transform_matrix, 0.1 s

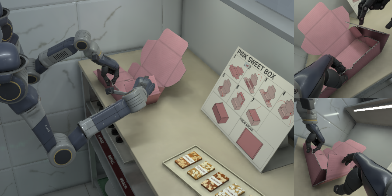R 567 -20 93, 22 54 -82, 56 61 55, 73, tips 15 3 124, 23 91 125, 6 91 125, -10 40 66, -21 39 59. L 504 172 56, -5 -1 -100, -100 4 5, 0, tips 16 -38 124, 23 -51 125, 6 -49 124, -10 -43 56, -22 -42 50. Base. Camera 45 -1352 984, 32 78 -54, 92 -38 0
right matrix: -0.797 0.563 0.220 0.567 0.581 0.613 0.535 -0.020 0.166 0.554 -0.815 0.093; gripper: 0.073; thumb: 0.015 0.003 0.124; index: 0.023 0.091 0.125; middle: 0.006 0.091 0.125; ring: -0.010 0.040 0.066; little: -0.021 0.039 0.059
left matrix: -0.035 -0.998 -0.055 0.504 -0.999 0.035 -0.005 0.172 0.007 0.054 -0.998 0.056; gripper: 0.000; thumb: 0.016 -0.038 0.124; index: 0.023 -0.051 0.125; middle: 0.006 -0.049 0.124; ring: -0.010 -0.043 0.056; little: -0.022 -0.042 0.050
base: 0.000 0.000 0.000

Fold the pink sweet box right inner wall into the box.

right matrix: -0.801 0.521 0.293 0.568 0.590 0.609 0.530 -0.003 0.098 0.598 -0.796 0.090; ring: -0.010 0.039 0.066
left matrix: -0.035 -0.997 -0.066 0.502 -0.999 0.036 -0.002 0.172 0.005 0.066 -0.998 0.045; thumb: 0.021 -0.080 0.098; index: 0.018 -0.030 0.113; middle: 0.004 -0.030 0.111; ring: -0.010 -0.044 0.055; little: -0.021 -0.042 0.050
